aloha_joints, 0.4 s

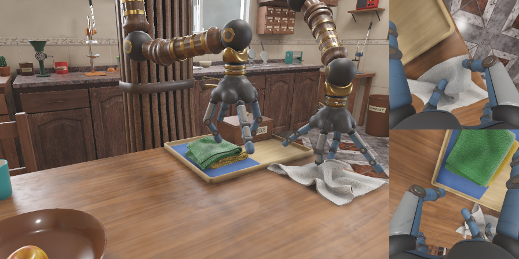R joints 18 1 -26 99 0 -100 -50, 543 -177 128, 0 0 -100, 52 85 0, 62, tips 0 -41 179, 146 0 158, 0 41 179, -146 0 158. L joints 16 56 -110 49 73 -54 -42, 705 103 27, 0 0 -100, -6 100 0, 60, tips 0 40 179, 146 0 158, 0 -40 179, -146 0 157. Torso joints 609. Base. Camera 1039 -749 389, -72 62 -30, 65 76 0
[0.281, 0.973, -1.919, 0.850, 1.273, -0.945, -0.732, 0.30, 0.000, 0.040, 0.179, 0.146, 0.000, 0.158, 0.000, -0.040, 0.179, -0.146, 0.000, 0.157, 0.318, 0.015, -0.462, 1.735, 0.007, -1.739, -0.874, 0.32, 0.000, -0.041, 0.179, 0.146, 0.000, 0.158, 0.000, 0.041, 0.179, -0.146, 0.000, 0.158, 0.609, 0.000, 0.000, 0.000]

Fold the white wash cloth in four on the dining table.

[0.281, 0.971, -1.919, 0.850, 1.272, -0.944, -0.731, 0.30, 0.000, 0.040, 0.179, 0.146, 0.000, 0.157, 0.000, -0.039, 0.179, -0.146, 0.000, 0.158, 0.317, 0.015, -0.462, 1.735, 0.007, -1.740, -0.874, 0.32, 0.000, -0.041, 0.179, 0.146, 0.000, 0.158, 0.000, 0.041, 0.179, -0.146, 0.000, 0.158, 0.609, 0.000, 0.000, 0.000]
